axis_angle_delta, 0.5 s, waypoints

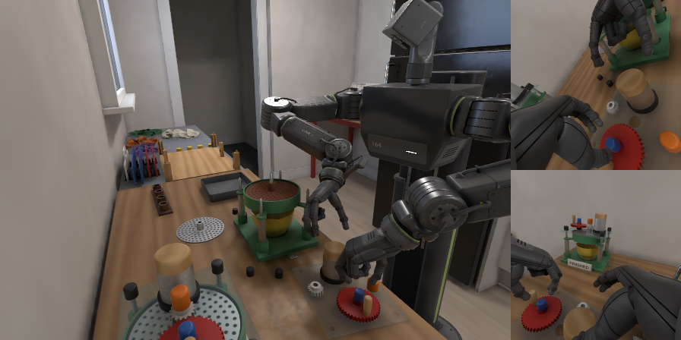R 492 101 126, 16 57 -80, 98 -15 8, 73, tips 13 -3 104, 20 82 105, 6 82 105, -8 34 55, -18 33 49. L 528 219 89, 0 0 -100, -67 74 0, 30, tips 12 -18 104, 20 -61 105, 5 -61 105, -8 -34 53, -18 -34 48. Base. Camera 917 503 480, -48 -81 -34, -85 52 -5

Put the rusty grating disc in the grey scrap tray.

right position: 0.5 -11.2 7.0; rotation: -0.88 0.09 0.46 22.1; gripper: 3.5; thumb: 0.0 2.0 0.0; index: 0.0 -2.0 0.0; middle: 0.0 -2.0 0.0; ring: 0.0 0.0 0.0; little: 0.0 0.0 0.1
left position: 0.0 0.0 0.0; rotation: 0.03 0.93 0.36 0.1; gripper: 3.0; thumb: 0.0 0.1 0.0; index: 0.0 0.0 0.0; middle: 0.0 0.0 0.0; ring: 0.0 0.0 0.1; little: 0.1 0.1 0.2
base: 0.0 0.0 0.0
